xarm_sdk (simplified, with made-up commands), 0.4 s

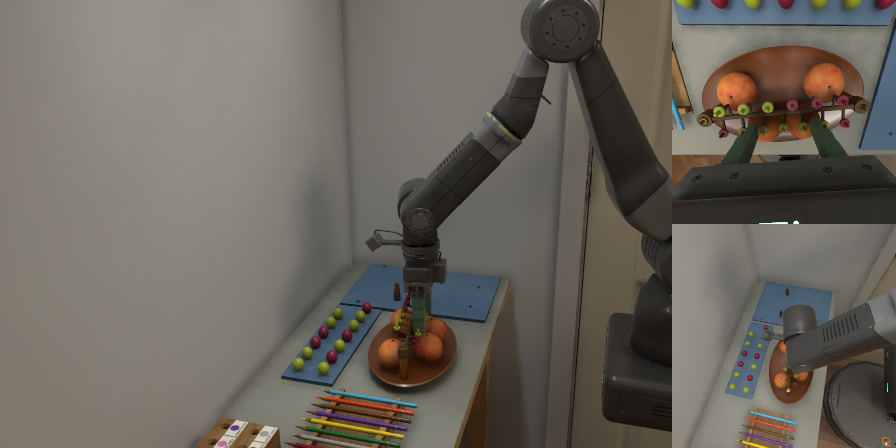R 494 57 85, -2 -1 -100, 11 -99 0, 68. Camera 183 1209 703, 36 -87 -34, -93 -37 -5
arm.set_servo_cartesian([494.1, 57.2, 85.2, 179.8, 1.2, 6.2])
arm.set_gripper_position(527)

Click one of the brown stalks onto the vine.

arm.set_servo_cartesian([499.9, 46.3, 122.9, 179.8, 1.1, 2.2])
